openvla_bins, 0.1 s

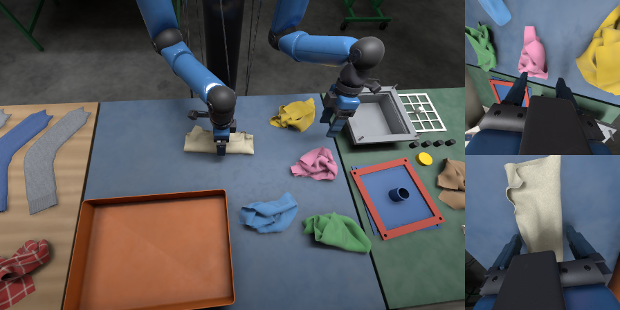R -40 -55 746, -5 39 92, 2 92 -39, 93. L 307 -91 666, -6 68 73, 0 -73 68, 59. Base. Camera 704, 6 -39 -92

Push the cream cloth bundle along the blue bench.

128 130 132 128 128 128 253 128 128 128 128 128 128 161 128 128 128
